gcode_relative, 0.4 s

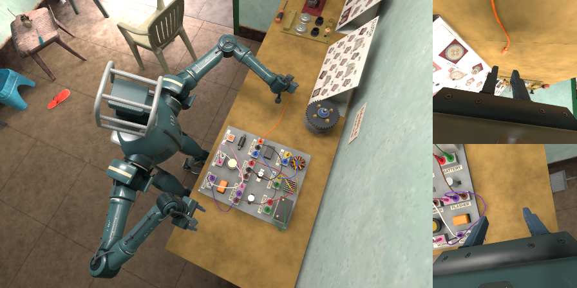R 365 -255 172, 42 -1 -91, -1 -100 1, 70. L 516 568 81, 23 69 -69, -95 32 0, 28. Base. Camera 555 -267 1231, -22 30 -93, 91 39 -9

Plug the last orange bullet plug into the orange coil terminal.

T2 G91 G1 X9.9 Y30.6 Z-37.1 A6.7 B-2.5 C-7.6 S27.6
